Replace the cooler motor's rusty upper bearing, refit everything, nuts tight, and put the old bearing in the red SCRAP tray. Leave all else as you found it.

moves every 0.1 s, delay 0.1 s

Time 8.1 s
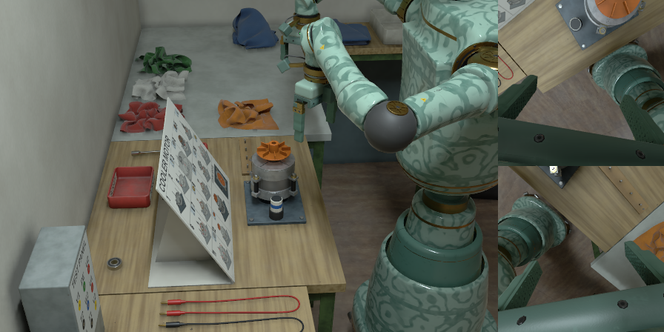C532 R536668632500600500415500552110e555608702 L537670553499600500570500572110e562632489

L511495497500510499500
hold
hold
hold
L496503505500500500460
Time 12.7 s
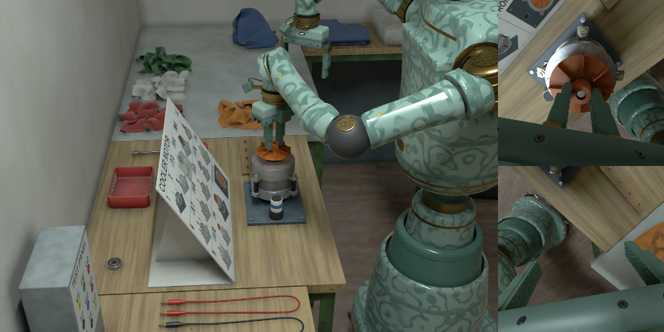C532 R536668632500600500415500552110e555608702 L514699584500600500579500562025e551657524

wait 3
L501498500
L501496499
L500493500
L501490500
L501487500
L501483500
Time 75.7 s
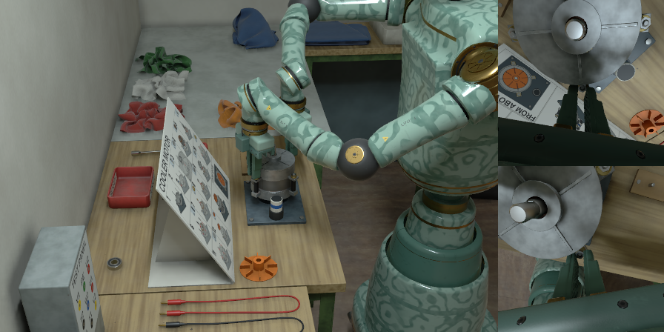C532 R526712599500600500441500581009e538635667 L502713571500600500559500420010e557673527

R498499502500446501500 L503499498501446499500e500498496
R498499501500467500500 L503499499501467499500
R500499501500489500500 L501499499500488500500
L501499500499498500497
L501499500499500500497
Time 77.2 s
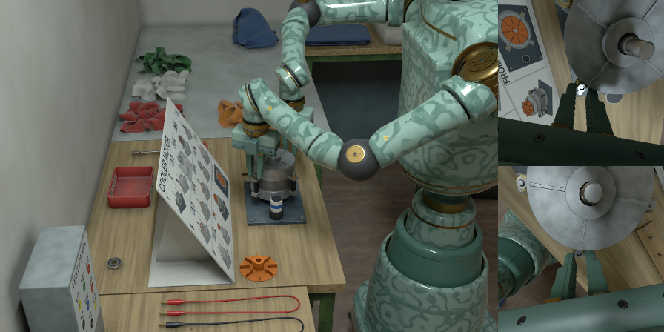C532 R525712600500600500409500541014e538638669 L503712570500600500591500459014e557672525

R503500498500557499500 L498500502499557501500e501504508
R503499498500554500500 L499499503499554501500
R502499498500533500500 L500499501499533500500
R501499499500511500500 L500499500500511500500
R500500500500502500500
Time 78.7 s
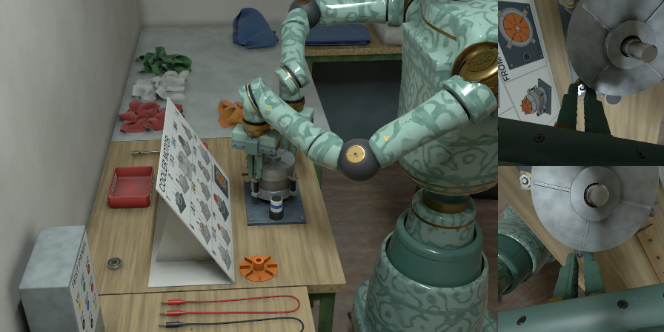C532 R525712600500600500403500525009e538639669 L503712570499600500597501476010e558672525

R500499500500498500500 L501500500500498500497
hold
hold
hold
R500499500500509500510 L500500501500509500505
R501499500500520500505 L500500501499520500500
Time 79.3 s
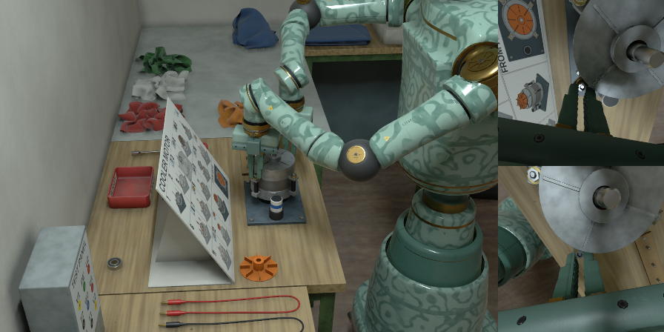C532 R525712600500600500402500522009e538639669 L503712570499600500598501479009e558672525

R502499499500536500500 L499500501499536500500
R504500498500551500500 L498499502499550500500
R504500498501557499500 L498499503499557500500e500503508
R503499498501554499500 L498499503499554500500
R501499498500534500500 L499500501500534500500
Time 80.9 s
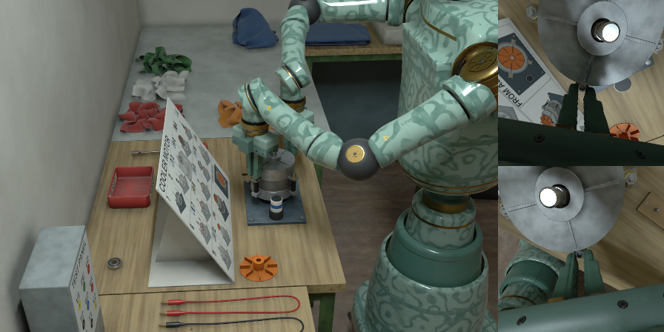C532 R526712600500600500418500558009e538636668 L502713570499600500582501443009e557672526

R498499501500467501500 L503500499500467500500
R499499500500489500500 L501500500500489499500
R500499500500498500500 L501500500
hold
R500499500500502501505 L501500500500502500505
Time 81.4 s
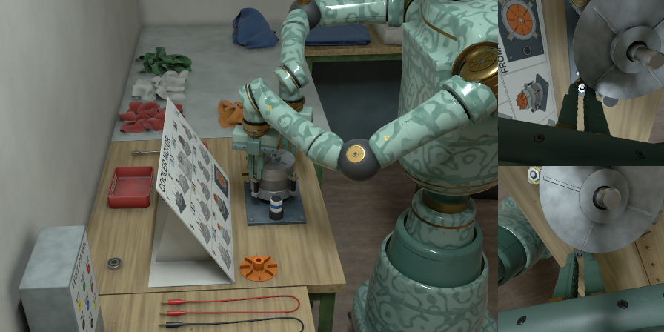C532 R525712600501600500402500520009e538639669 L503712570500600500598500480009e557672525

R500499500500509500500 L500500500500509500500
R501500500500519500500 L499499500500519500500
R503500499500536500500 L498499501499535500500
R504499498500551500500 L498499502499550500500e501503507
R503500498501557499500 L499499502499557500500
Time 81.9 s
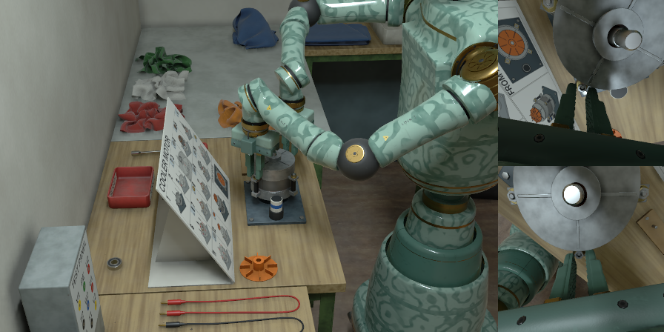C532 R525712600500600500419500558014e538637669 L502713570500600499582500442014e557672526

R503500497501554499500 L499499502499554501500
R502499498500533500500 L499499502500533501500
R501499500500511500500 L500500501500511500500
hold
hold
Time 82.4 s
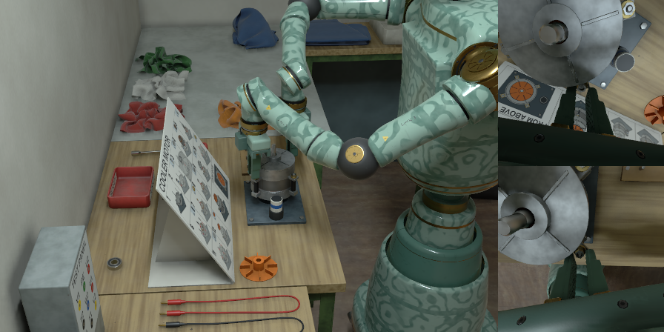C532 R526712599500600500469500595014e538632666 L502713571500600500532500405014e558673528

R500500500500491500493 L501499499500491500493
R500500500499480500500 L501499499501480500500
R499499502499464500500 L501499499501464500500
R498499502499449501500 L502499498501450500500e501500496
R498499502499443501497 L503499498501443500500
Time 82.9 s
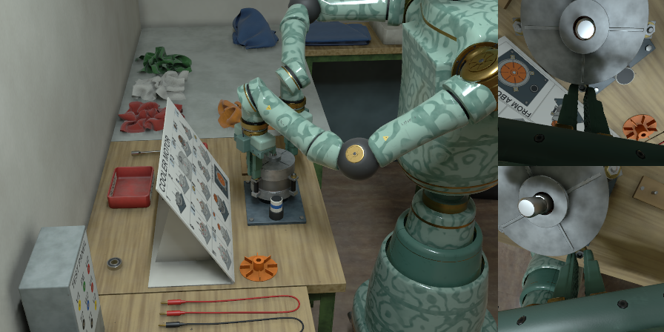C532 R526712599500600500433500574009e538635667 L502713571500600500567500426009e557672527

R497499502500446501500 L503499498501446500497
R498499501500466500500 L502499499500467500500
L501499499500488499500
hold
hold
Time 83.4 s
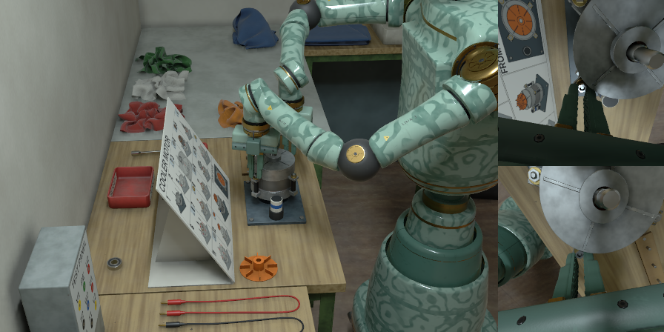C532 R525712600501600500402501520009e538640669 L503712570500600500598500481009e557672525

R500499500500509501505 L500499500499509501505
R501499500500520501500 L499499500499520501500
R503500499501536500500 L499500501500536500500
R504500498501551499500 L499500502499551500500e501504507
R503500498500558499500 L498499502499557500500
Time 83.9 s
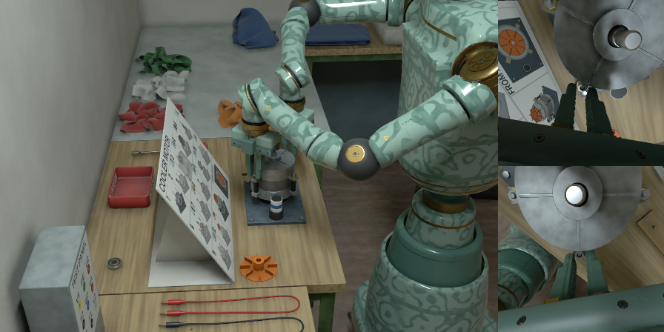C532 R525712600500600500418500558014e538637668 L502713570500600500582500443014e557672525

R503499498500554500500 L498499503499554500500
R502499498501533500500 L499499502499533501500
L501500501500512501500
R500499500500502500500 L501500500
hold
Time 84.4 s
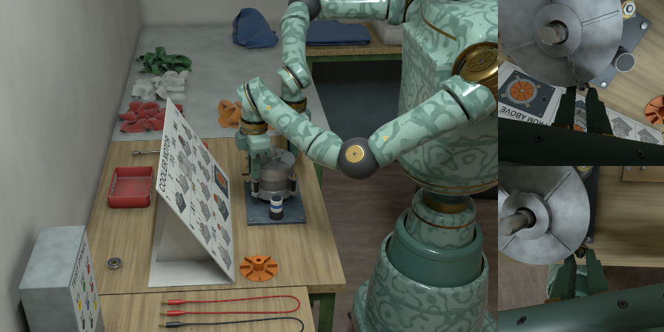C532 R526712599500600501469499595014e538632666 L502713571500600500531500405014e558673528

hold
R500500500499491500493 L501499499500491500493
R500500501499480500500 L501499499500480499500
R499500502500464500500 L502499498500464499500
R499500502500449501500 L502499498501449500500e501501496
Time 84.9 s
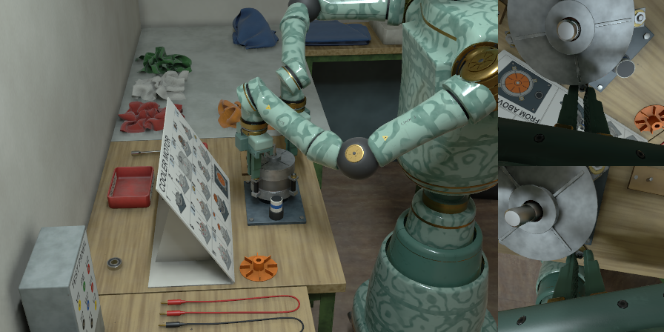C532 R526712599500600500455501590009e538633667 L502712571500600500545500411009e557672528

R498499502499443501500 L503499498501443500497
R498499502499446500497 L503500498501446500500
R498499501500467500500 L502500499500467500500
R499499501500489501500 L501500500500489500500
hold
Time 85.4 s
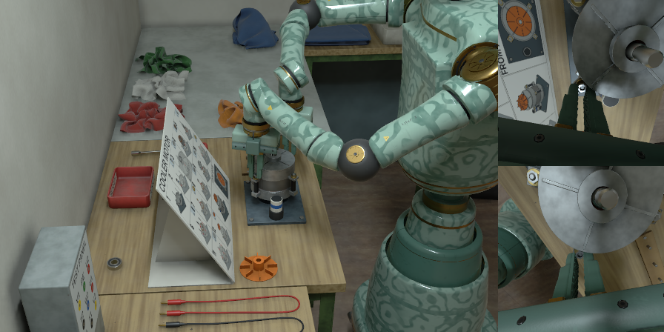C532 R525712600501600500402501520009e538639669 L503712570500600500598500480009e557672525

hold
hold
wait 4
R501499500501509500505 L500500501500508500505
R501499500501520500500 L499500501500519500500
R502500499500536500500 L498500501499536500500
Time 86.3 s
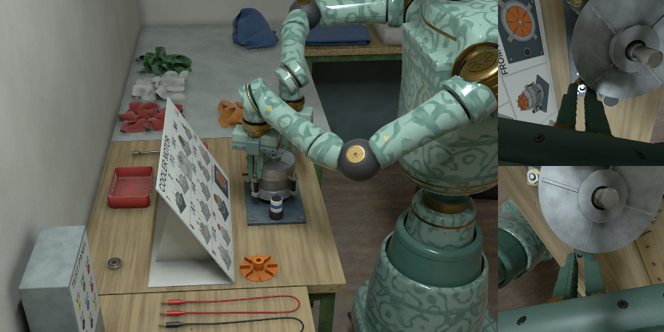C532 R525712600500600500403500525014e538639669 L503712570500600500597500475014e557672525

R504500498500551499500 L498499501499551500500e501503507
R503499498501557499500 L499499502499557501500
R502499498501554499500 L499500503499554501500
R502499498500533500500 L499499502500533500500
R501500500500511500500 L500499501500511500500
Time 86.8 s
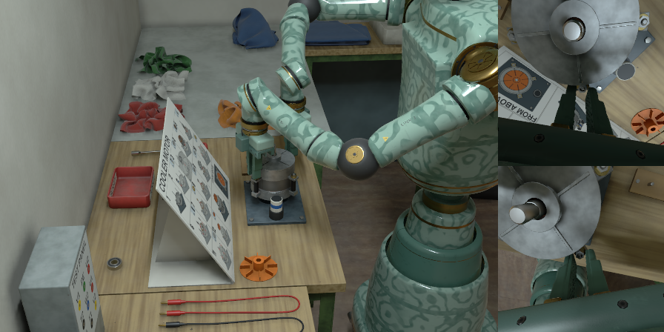C532 R526712599500600500451500587014e538633667 L502713571500600500550500413014e558673528

R500500500500502500500
hold
R501499500 L500499500500500500500
hold
R500499501500498500493 L501499500500499500493
R500500501500491500500 L501500499500492500500
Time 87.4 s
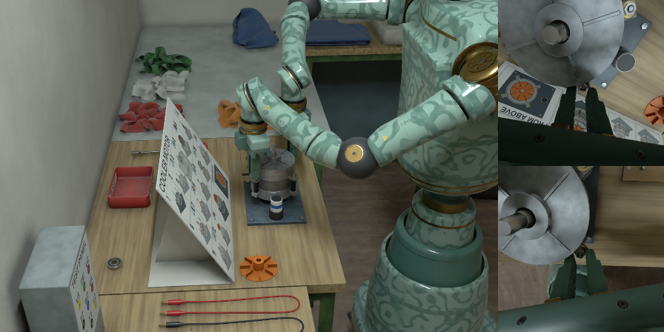C532 R526712599500600500469500595014e538632666 L502713571500600500532500405014e557673528

R500500501500482500500 L501500499501481500500
R499500502500465501500 L502500498501464500500
R499500502499449501497 L503500498500449500497e501500496
R498499502499443500500 L503500498500443500500
R498499502500446500500 L503500499501446500500
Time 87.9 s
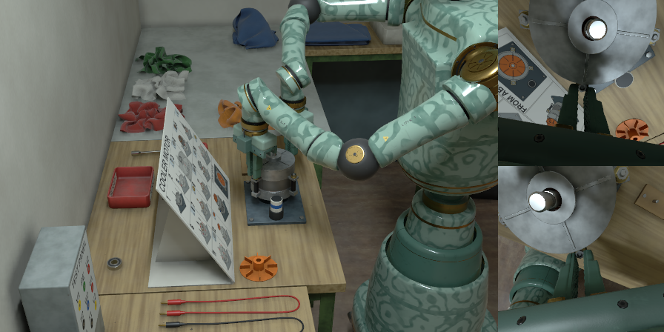C532 R526712599500600500425500566009e538636668 L502712570500600500575500434009e558672527

R498499501500466501500 L502500500501466500500
L501500500
hold
R500499500500500500500
hold
hold
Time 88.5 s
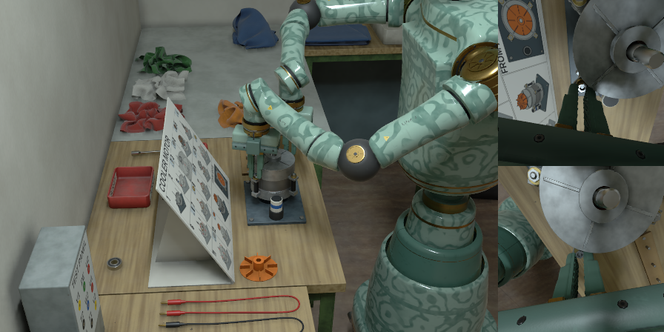C532 R525712600500600500402500520009e538639669 L503712570499600500598500480009e557672525

R501499500500509500505 L500500501500508500505
R501500500500520500500 L500500501500519500500
R502500499500536500500 L499499501500536500500
R504499498500550500500 L498499501499551500500e501503507
R504499498501557499500 L498499502499557500500
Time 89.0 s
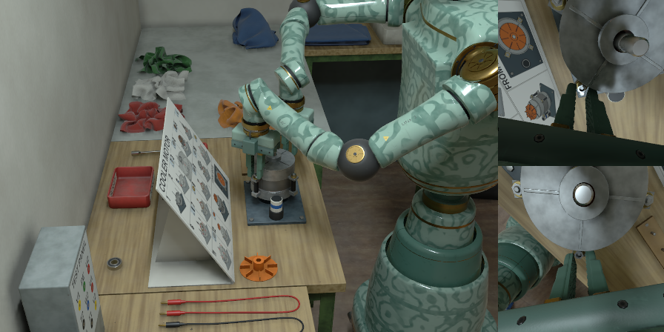C532 R525712600500600500413500549014e538637669 L503713570500600500587500451014e557672526

R503500498501554499500 L498499503499554501500
R501500498500533500500 L499499502500533501500
R500499500500511500500 L500500500500511500500
R500499501500502500500
hold
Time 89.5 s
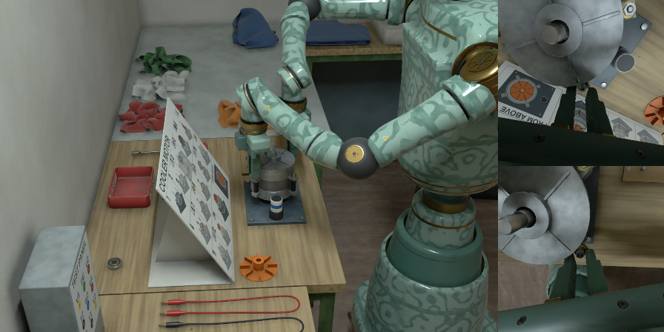C532 R526712599500600500468500595014e538632666 L502713571500600500532500405014e558673528

hold
R501499500500491500493 L501499500500492500493
R500499500500480500500 L502499500500481500500
R499500501499464500500 L502499499500464500500
R498500502499449500500 L503499498501449500500e501501496
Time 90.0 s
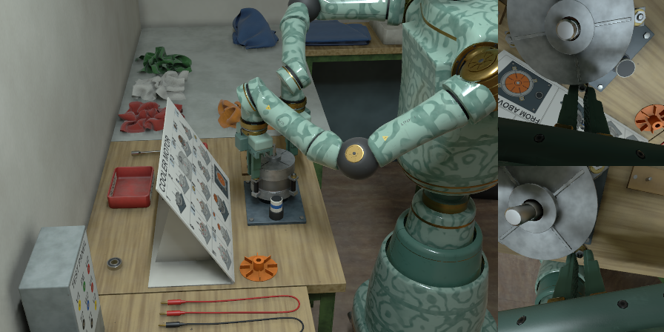C532 R526712599500600500449500586009e538633667 L502712571500600500551500414009e557672528

R498500501499443501497 L504499498501443500497
R497500501499446501500 L504499499501446500500
R498500500500466501500 L503499500501467500500
R500500500500488501500 L501499500501489499500
L501499500500498499500
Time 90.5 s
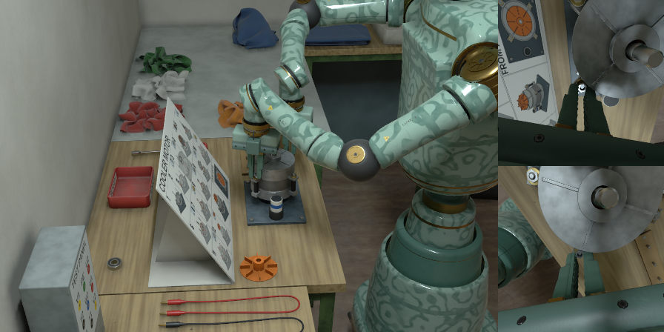C532 R525712600500600500402500520009e538639669 L503712570499600500598501480009e558672525

L501499501500500500500
hold
R500500500500502500505 L501499501500502500505
R501500499500509500500 L500499501500509500500
R502499499500518500500 L500499500500519500500
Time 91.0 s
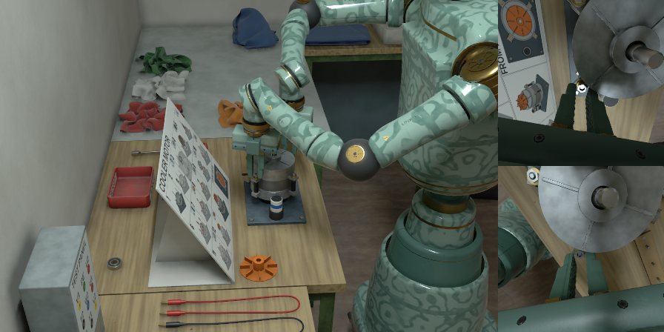C532 R525712600500600500403500523014e538639669 L503712570500600500597500477014e557672525

R502499499500535499500 L499500500500535500500
R503499498500551499500 L498500501499550500500e501504507
R503500498501557500500 L498499503499557501500
R503500498501554500500 L498499503499554501500
R502499498500533500500 L499500501499534500500
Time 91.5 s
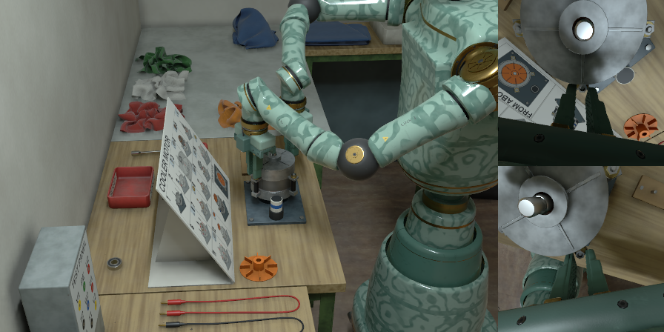C532 R526712599500600500451500587014e538634667 L502712571500600500550500413014e558673527

R500499500500511500500 L500500500500512500500
hold
L501499500
R501499500500500500493 L501499500500499500493
hold
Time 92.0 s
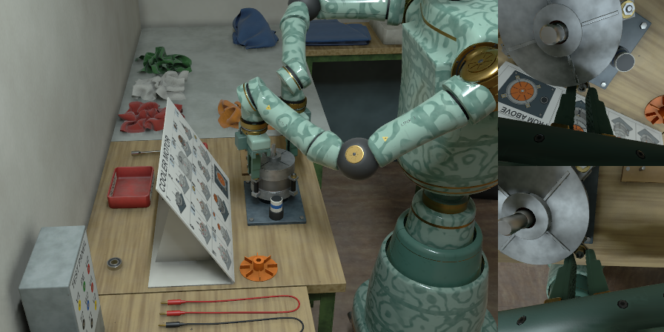C532 R526712599500600500469500595014e538632666 L502712571500600500531500405014e558673528

R501500500499499500500 L501499500500498500500
R500500500499491500500 L501499500500492500500
R500499501500481500500 L501499499500482500497
R499499501500465500500 L502499498501464500500
R499499502500450501500 L503499498501449500500e501499496
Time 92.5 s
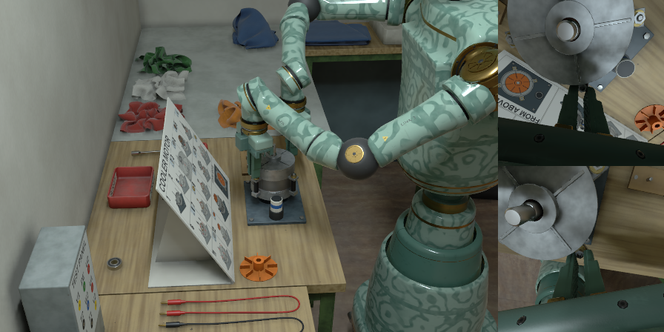C532 R526712599500600500449500586009e538633667 L502712571500600500552500414009e557673528

R498497502499443501500 L503497498501443500500
R498496501499446501497 L504496499501446500500
R499495500499466501500 L503496499500467500500
R500495500500488500500 L502496500500489500500
L501496500
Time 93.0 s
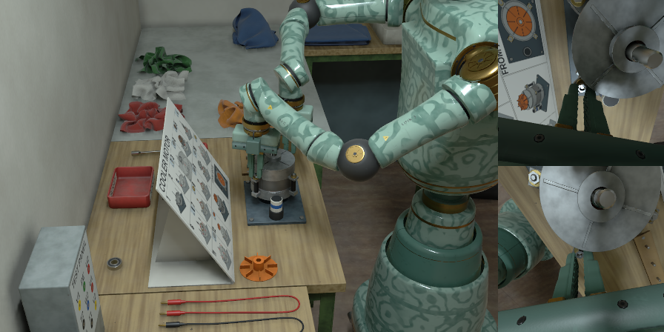C532 R525711600500600499402500520009e538639670 L503712570499600499598501480009e557672525

R501500500
L501496500500502500505
L500497500500508500500
L500499500500519500500
L499502501500536499500
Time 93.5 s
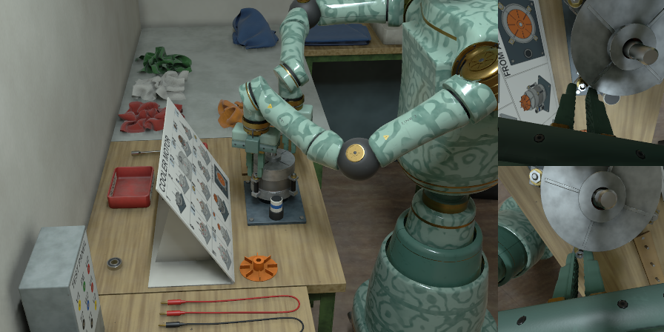C532 R525711600500600500402501520009e538639669 L503711570499600500596501471014e557671525

L498501502499551500500e501505507
L498500502499557501500
L499500502499554500500
L500500501499533500500
L500499501500511500500
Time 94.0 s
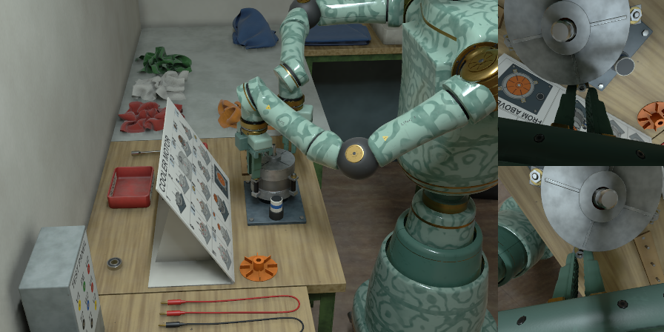C532 R525711600501600500402501520009e538639669 L502712571500600500536500407014e557672528

hold
hold
L501500500500500501493
L501500500500498501500
L501500500500491500500
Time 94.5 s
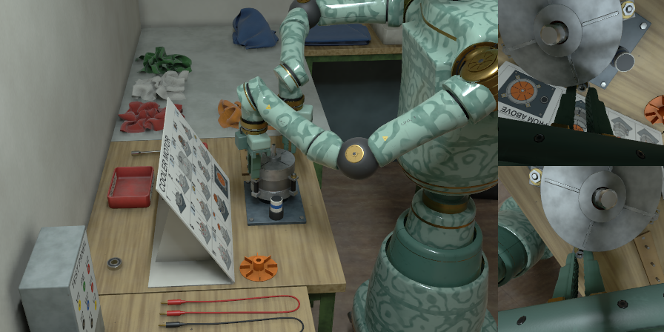C532 R525711600501600500402501520009e538639669 L502712571500600500532500405014e557673528

L501499499500482500500
L502499498501465500500e501501498
L502499498501449500500
L503498498501443500500
L503496498501446499497
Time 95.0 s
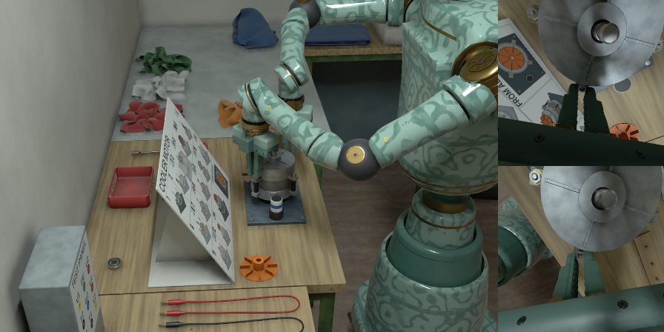C532 R525711600501600500402501520009e538639669 L502712570499600500582501443009e558673527

L503496499501467499500
L502496500500489500500
L501499500
hold
R500499500 L500499500
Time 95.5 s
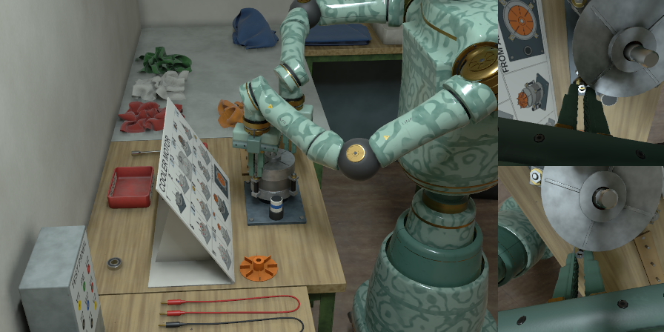C532 R525711600501600500402501520009e538639669 L503711570500600500598500480009e557671525

R501495500 L501495499
R501492502 L501491497
R501492509 L500491488
R502494518 L499494478
R504499527 L499497466
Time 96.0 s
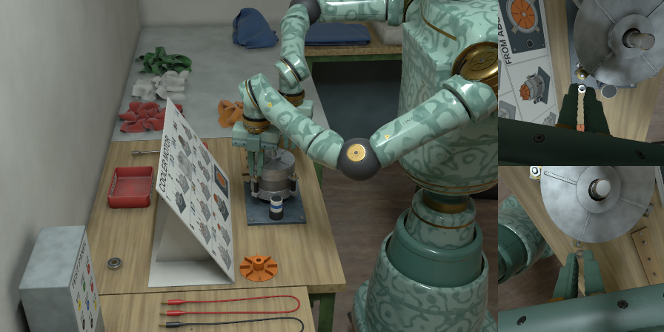C532 R525708603500600500402500520009e538637671 L503708566500600500598500480009e557670522

R505507533 L498502459e510505476
R504521527 L498515460e514512482
R503534519 L498529464
R501541510 L498540476
R501541504 L499545488
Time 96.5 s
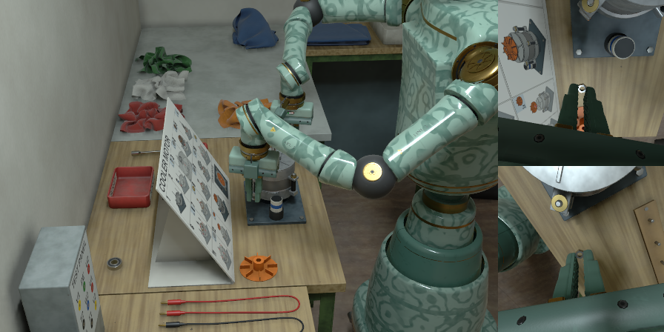C532 R527719616501600500402501520009e542642684 L502717546500600500598500480009e563674512

R501535501 L499540497
R501529501 L500534500
R501521500 L500525501
R501514500 L500517501
R500508499 L500510501
